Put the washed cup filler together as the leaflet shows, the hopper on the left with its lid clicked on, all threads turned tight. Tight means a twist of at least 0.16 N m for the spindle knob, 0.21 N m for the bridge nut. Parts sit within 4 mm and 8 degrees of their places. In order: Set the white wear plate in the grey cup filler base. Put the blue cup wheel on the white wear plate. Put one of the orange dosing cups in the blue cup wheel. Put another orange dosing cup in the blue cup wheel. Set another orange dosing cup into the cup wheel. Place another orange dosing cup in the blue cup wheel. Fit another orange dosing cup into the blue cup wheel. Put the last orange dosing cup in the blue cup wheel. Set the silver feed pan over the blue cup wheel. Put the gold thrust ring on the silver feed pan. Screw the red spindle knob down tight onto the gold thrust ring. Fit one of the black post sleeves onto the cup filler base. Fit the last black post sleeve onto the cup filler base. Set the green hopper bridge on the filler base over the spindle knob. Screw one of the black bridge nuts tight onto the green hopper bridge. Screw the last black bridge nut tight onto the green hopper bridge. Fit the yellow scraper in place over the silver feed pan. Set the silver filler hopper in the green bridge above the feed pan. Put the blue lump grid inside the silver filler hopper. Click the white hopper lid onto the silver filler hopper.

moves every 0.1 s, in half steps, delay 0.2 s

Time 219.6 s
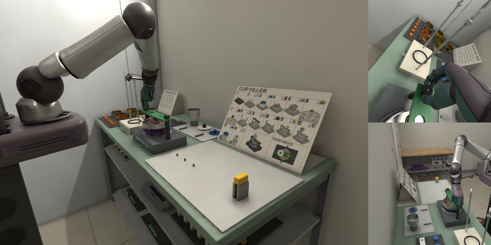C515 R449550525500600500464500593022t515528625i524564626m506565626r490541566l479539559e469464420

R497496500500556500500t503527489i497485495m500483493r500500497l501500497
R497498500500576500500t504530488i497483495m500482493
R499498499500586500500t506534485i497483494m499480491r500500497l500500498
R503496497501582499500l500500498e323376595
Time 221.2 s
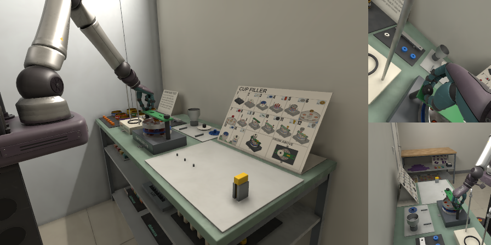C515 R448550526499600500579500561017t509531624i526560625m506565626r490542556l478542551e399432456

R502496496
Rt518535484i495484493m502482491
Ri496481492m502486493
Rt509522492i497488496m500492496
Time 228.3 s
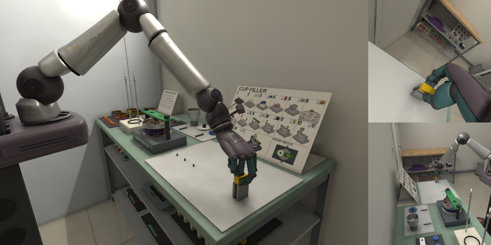C515 R536573380500600500553500415013t515533624i523561625m506561625r490540563l479539556e464458427

R493420510500494500500r500500497l500500498
R481416529501488501500
R467420556501478501500m500492496r500501498l500501498
R449428583500468500500
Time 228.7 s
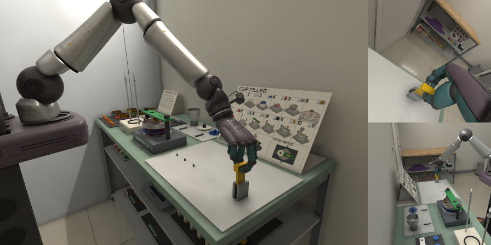C515 R536563380500600500554500416013t515533624i523560625m506560625r491540559l479540554e459451426

R439436602500458500500
R433444613500454500500r499501499l500501499e406432517
R430450615500452500500e405438510
R430454618500452500500
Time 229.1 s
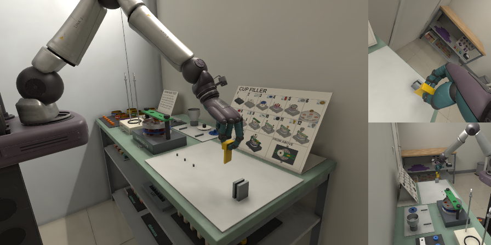C515 R528551393500600500568500427013t515533624i523560625m506560625r491541558l479541552e447440428

R429458620501452501500r500501499
R429460620501452501500
R429462620501452501500
R429464620500450500500
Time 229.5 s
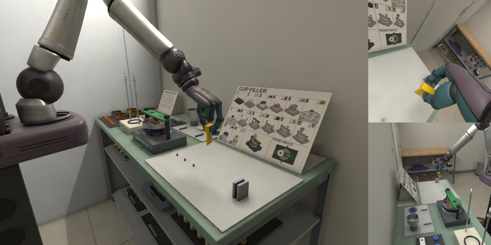C515 R517544412500600500585500447013t515533624i523560625m506560625r490542557l478542551e432431430

R427466621500450500500
R427468621500450500500
R427468621501450501500
R427470621501450501500
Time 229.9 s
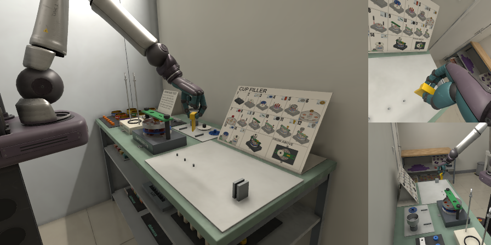C515 R506538432500600500596500473013t515533624i523560625m506560625r490542556l478542551e418425428

R426472620501450501500
R427474621501450501500
R427478621500450500500
R427482621500450500500
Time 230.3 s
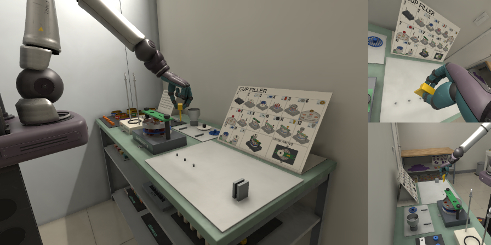C515 R494534452500600500600500500013t515533624i523560625m506560625r490542556l478542551e409421424

R427486621503450500500
R427490621503450500500
R430500615503452500500
R435512608501456501500
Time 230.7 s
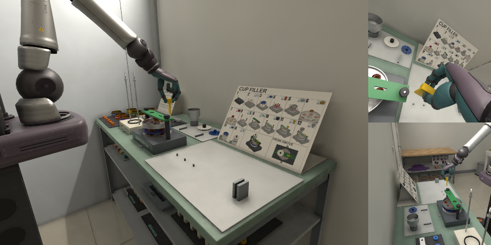C515 R482531472500600500596500528013t515533624i523560625m506560625r490542556l478542551e404420422

R447526586501464501500t501519494r500501499
R464536558500476500500
R479532531
R491522511
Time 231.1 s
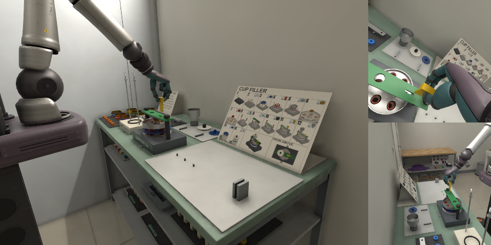C515 R473533488499600500587501549013t515533624i523560625m506561625r490543556l478542551e405421424

R496510501501498501500
hold
hold
hold
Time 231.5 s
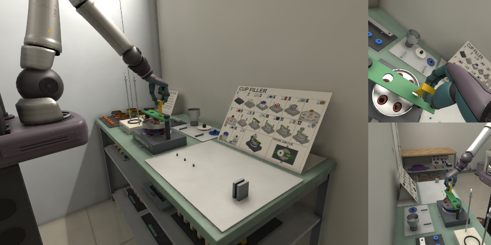C515 R471537491500600500585500553013t515533624i523560625m506561625r490543556l478542551e407422429

R500504497503500497500
R499510496506500497500
R499514496
R499516496
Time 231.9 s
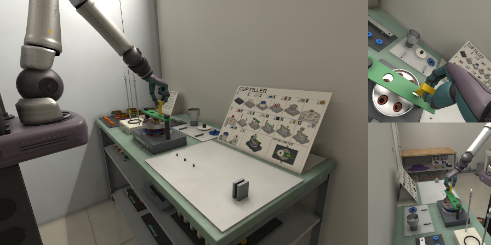C515 R471537491499600500585500553013t515533624i523560625m506561625r490543556l478542551e407422429

hold
Re503502506
hold
hold
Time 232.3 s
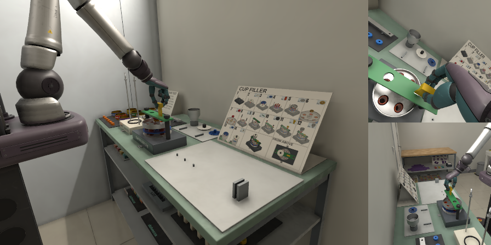C515 R471540491500600502585499553013t515533624i523560625m506561625r490543556l478542551e406423432

hold
hold
R499512499499502499500
R499528499
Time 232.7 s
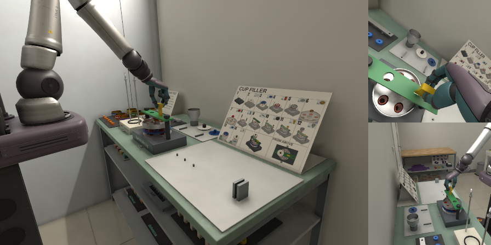C515 R471540491500600502585499553013t515533624i523560625m506561625r490543556l478542551e406423432

R499544499
R499550499500500500500
R500546497
R500534497
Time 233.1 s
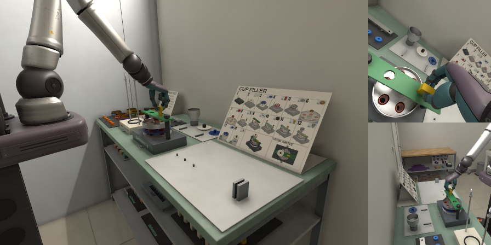C515 R471545491501600502585499552013t515533624i523560625m506561625r490543556l478542551e405424438

R500520497
hold
hold
hold
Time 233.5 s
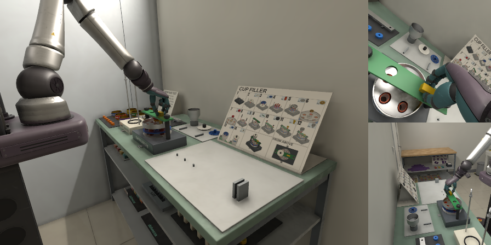C515 R471550491500600502585499552013t515533624i523560625m506561625r490543556l478542551e401429450

hold
R500498497t501509497i500495498m500496498
R500496497t501500500i500499500m500499500
R499482496t500498500i500502500m500502500
R500466500t500496500i499504500m500504500
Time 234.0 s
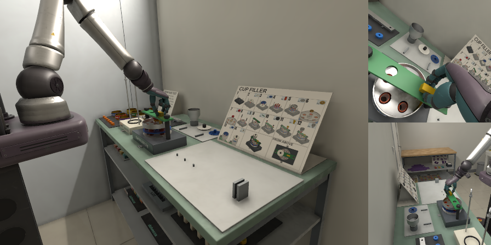C515 R471550491500600502585499552013t514533624i523561625m506561625r490543556l478542551e400429450

R511456514500496500500t500490500i500511500m500511500r500499502l500499501
R523454533500494500500t500479500i500521500m500521500r500497503l500500503
R539462556500490500500t500470500i500529500m500529500r500498506l501498505
R554474581500484500500t500470499i500528500m500528500r500499504l500499503
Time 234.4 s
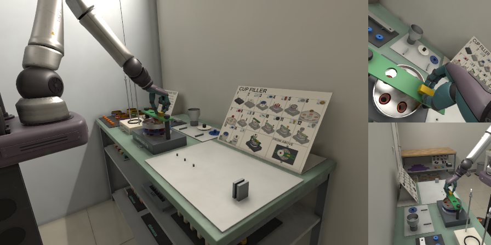C515 R471548491500600502585499552020t515529624i523564625m506564625r490543556l478542551e404426443

R565486601500480500500m500520500l501498504
R572496614500478500500r500500502
R573504618500478500500i500503500l501499503
R573508618501478499500r500500502l500500502
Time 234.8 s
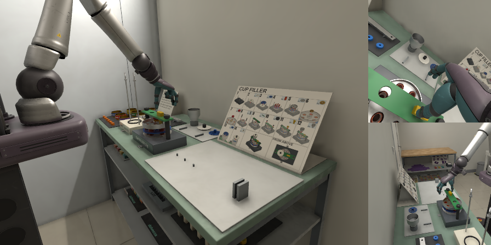C515 R479542503500600501581499559091t514494624i523599626m506599626r490541561l478540556e419427437

R574512617501478499500r500500502
R574516617503478500500r500500502
R576518618501478501500i500502499r500500502
R574522617500478500500e602618538
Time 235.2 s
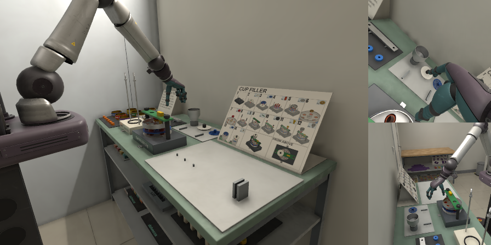C515 R490543523500600500573500568096t514491624i523601626m506603625r490540564l479539559e436437442

R574526617501478499500e591630547
R574530614501478499500
R570536610501478499500
R565544601501480499500
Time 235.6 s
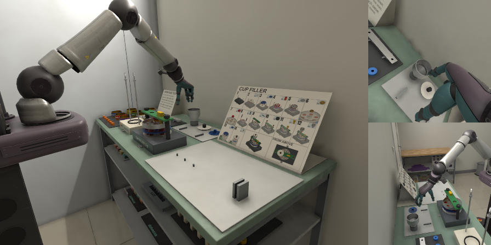C515 R501546540500600500565500576095t515491624i523599626m506603625r490540566l479539559e453455448

R551550581501484499500
R532552552
R518542527501494499500
R507526510
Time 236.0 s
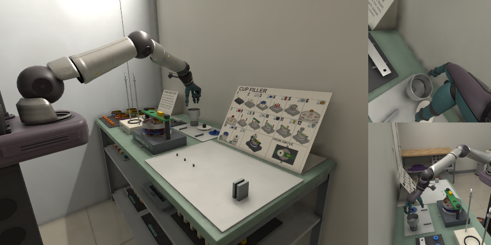C515 R512552558500600500556500583095t515491624i523598627m506603625r490540566l479539559e460479459

hold
hold
hold
hold
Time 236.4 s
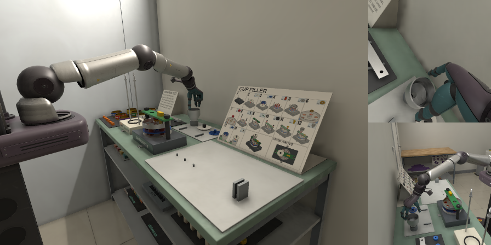C515 R516559563500600500553500585095t515491624i523598627m506603625r490540566l479539559e460488463

hold
hold
R500498494
hold
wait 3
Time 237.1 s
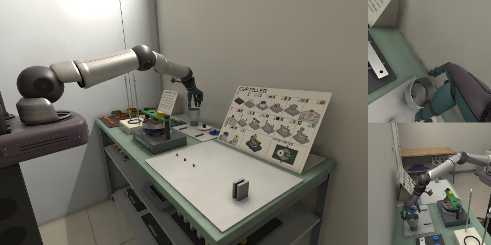C515 R516559563500600500553500585095t515491624i523598627m506603625r490540566l479539559e460488463

R496518498t500507501i501501499m500495500
R494538500i501501499
R494546500t500506501m500495500
R497536500t500504500i500503498m500495500
R499520499t500503500i500505498m500495500
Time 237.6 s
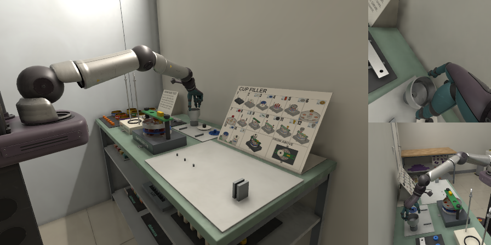C515 R516560563500600501553499585089t515495624i523597627m506600625r490540566l479539559e460489463

Rt500503500i500508498m500495500
Rt500498500m500495500
Rm500495500
Rm500495500
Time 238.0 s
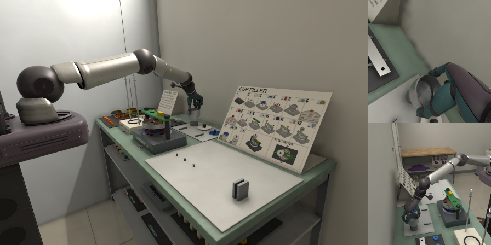C515 R515566563500600500553500585082t515499625i523598627m506593625r490540566l479539559e460491464

Rt501505501i500499501m500499500
Rt501514501i500495502m500496500r500500498l500500498
Rt501521500i499491502m500492499r500500497l501500497
Rt501519500m500490499
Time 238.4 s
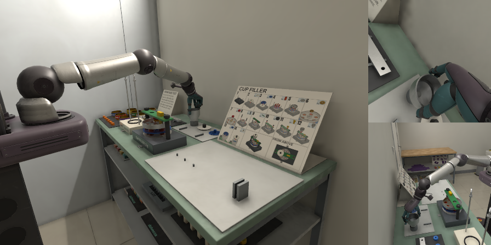C515 R515567563500600500553500585084t515498625i524603625m506590625r490540566l479539559e460491464

Ri500494501m500486498r500500497l501501497
Rt500517499i500495501m500485498r500500497
Rt499517499l500500498
Ri500497501r500500497l500500498
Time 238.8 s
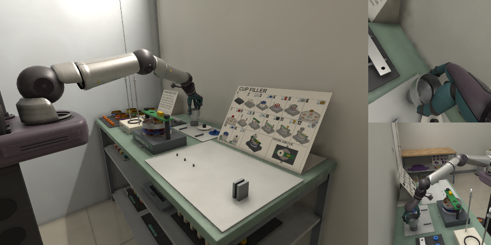C515 R515567563500600500553500585075t516504625i523595627m506591625r490540562l479540556e460491464

Rt499518500l500500498
hold
Rr499501498l500501498
hold
hold
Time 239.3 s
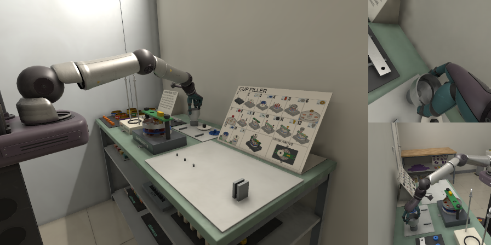C515 R515567563500600500553500585076t515503625i524596627m506591625r491540559l479540553e460491464

R499480496r500501499l500501499
R499460496
R495436491
R485422484r500501499
R461414465
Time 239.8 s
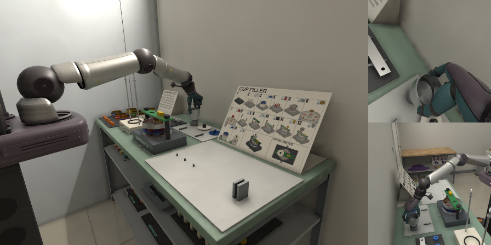C515 R515565563500600500553500585076t515503625i524596627m506590625r490542557l478542551e460490463

R437414444499500501500e493378438
R417418427
R409426415
R402434411
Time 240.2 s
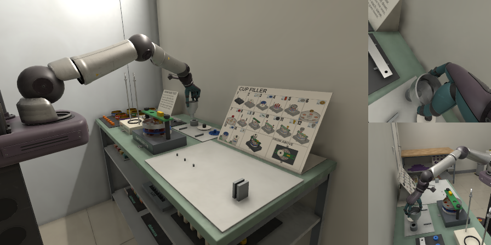C515 R511552559500600501553499585076t515503625i524596627m506590625r490542556l478542551e459476458

R399438408501498501500
R398440409
R398442406
R398444406e429408424
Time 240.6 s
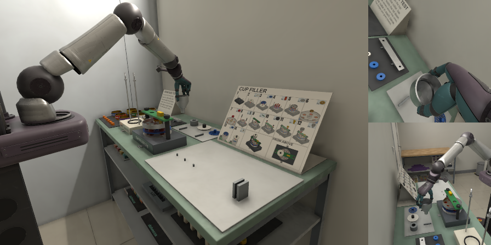C515 R498542548500600500553500585075t515503625i524596627m506590625r490542556l478542551e453453445

R397448408499498501500
R395452406
R394458408500498503500
R399468411
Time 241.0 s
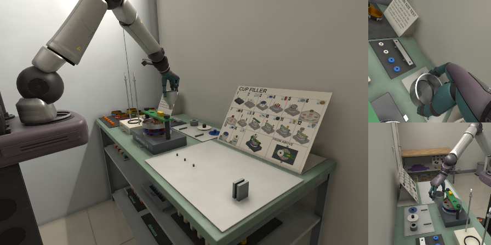C515 R480532531500600501552499585075t515503625i524596627m506590625r490542556l478542551e441437433

R406482418
R430502440
R454518460
R478518480
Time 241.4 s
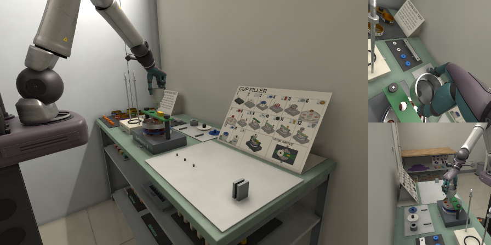C515 R463527517499600502551499586075t515503625i524596627m506590625r490542556l478542551e427426421

hold
hold
hold
hold
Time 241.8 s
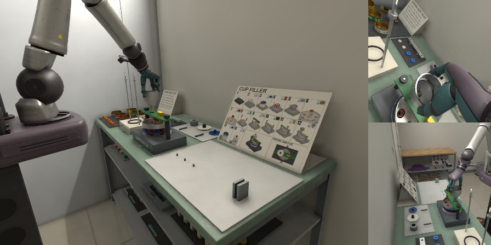C515 R458529512499600501551499586075t515503625i524596627m506590625r490542556l478542551e422424420

R499510499501498501500
R500522497501498504500
R500536497
R500542497
R499542499
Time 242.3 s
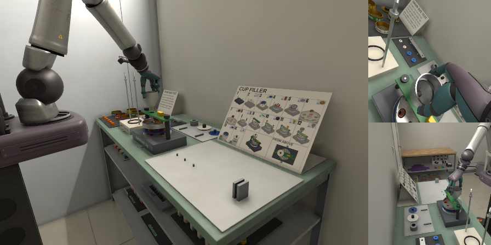C515 R458531512498600501551500586075t515503625i524596627m506590625r490542556l478542551e423425420

R497536497
R497524497t499519500i499497501m501487499r500501500
hold
hold
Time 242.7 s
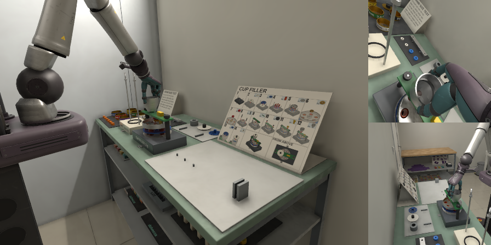C515 R458538512497600501550500586075t515503625i524596627m506590625r490542556l478542551e425426425

R500500497
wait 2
Rt500510500i500498500m500494499
R500496497t500501500i500501500m500500501
R500484497t500498500i500502499m500502500
R500470497m500503500
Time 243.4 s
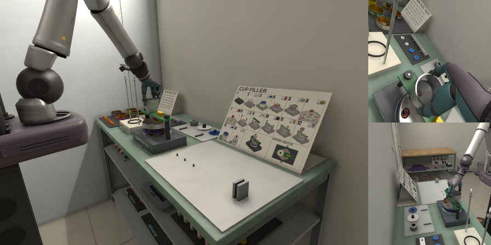C515 R458539512497600502550500586076t513502625i524596627m506590625r490543556l478542551e425426426

R500460497
R499460499m500501500
R499472499
R499484499t500497500i500503499m500505500r500499502l500499501
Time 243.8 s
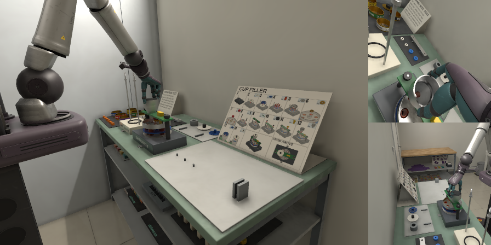C515 R458536512497600502551500586079t513500625i523595627m506593625r490543556l478542551e425426423

Rt501496500i500505498r500497503l500499504
Ri500504498r500497504l500499503
Ri501505498r500499506l501499505
Rt501499500i501505498m500501500r500500505l500500503
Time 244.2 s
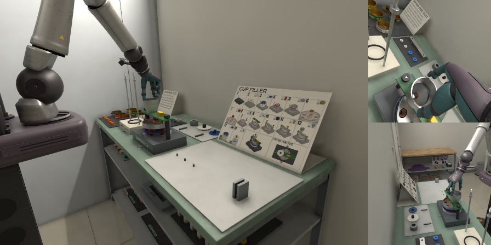C515 R458533512497600502550500586083t513497625i523594628m506597626r490542558l478541552e424425421

R503490497t501511500i501498498m500488500r500500505l501499505
R507474499i500498498m500488500
R528466501m500488500r500500502e516504476
R559468502t500509500i500494499m500488500e540514479
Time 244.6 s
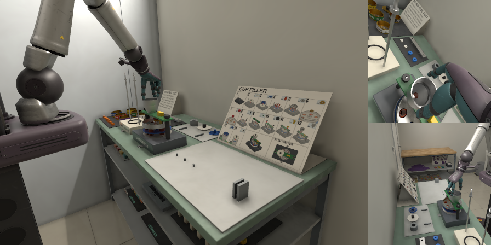C515 R458532512497600502550500586085t514496625i524594628m506598625r490540563l478540557e424425421

R590488503499502499500t500510500i500490500m500488500e565528488
R613512506t500509500i500489500m500489500
R623534508t500509500i500489500m500494500
R626550508t500498500i500493500m500499500
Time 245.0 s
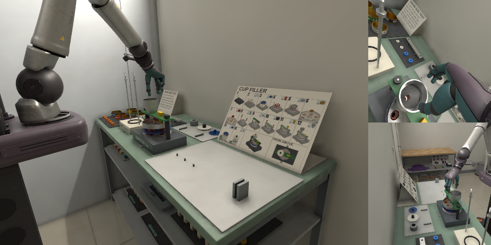C515 R465528513497600501551500586056t515512625i524586626m506578626r490540566l479539560e429427418

R624560506t500507498i500496499m500495498r500500499l500500499
R621566506500500497500t500504500i500496500m500500499r499500500l500499500
R620570508t501510498i500494499m500495499r500500499l500500499
R617574508500502497500t500501500i500497500m500502501r500500501l500500501
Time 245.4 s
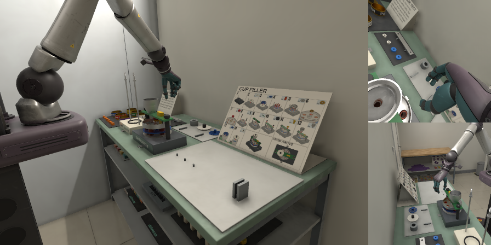C515 R483533514497600501551501586043t515516625i524576626m506573626r490540566l479539560e445436419

R614578508500502497500
R613580506
R613582506i500501500
R610582506
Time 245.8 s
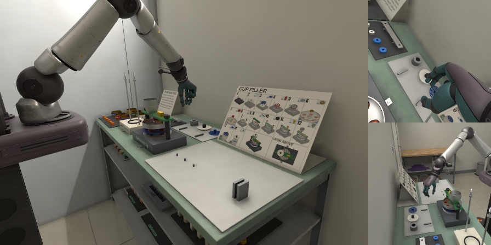C515 R504546516498600500551501586033t515523624i524571625m506571625r490540566l479539560e459450422

R609584507500500497500
R606588507
R602588506500502497500
R592586504500502497500
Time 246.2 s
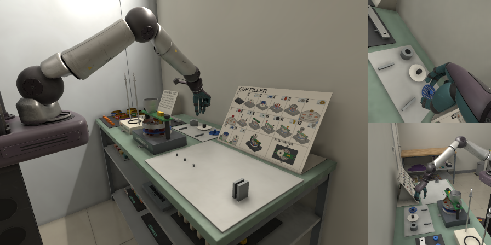C515 R520558517498600500552501586036t515522624i524572625m506572625r490540566l478539560e470468425

R572576504
R547564503
R525546501e507560513
Re504536504
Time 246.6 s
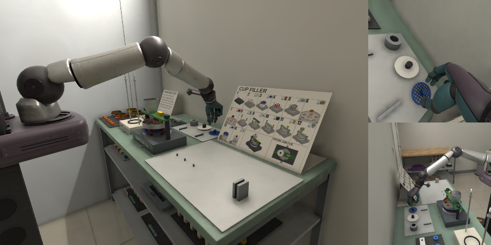C515 R538574519499600500552501585036t515522624i524572625m506572625r490540566l478539560e476487430

hold
hold
hold
hold
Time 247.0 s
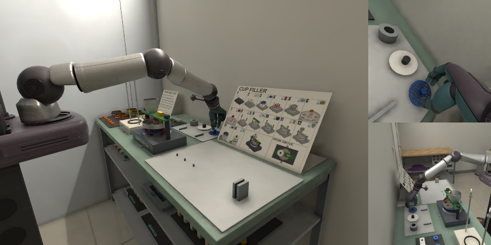C515 R541580519500600500552500585036t515522624i524572625m506572625r490540566l478539560e477494431

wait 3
R497498500
hold
hold
R497512500t500504500i500496500m500495500
R497526500
R497530500500502500500i500496500m500495500
R497524500t500503500i500496500m500495500
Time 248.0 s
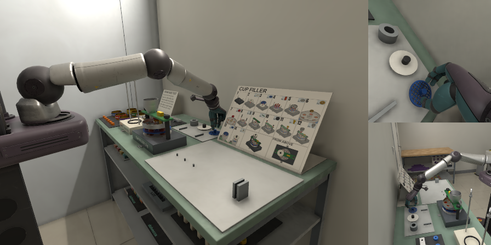C515 R541580519500600500552500585034t515522624i524572625m506571625r490540566l478539560e477495431

Rt500503500i500496500m500495500
R499506499i500496500m500495500
Rt500503500i500496500m500495500
Rt500503500i500496500m500495500
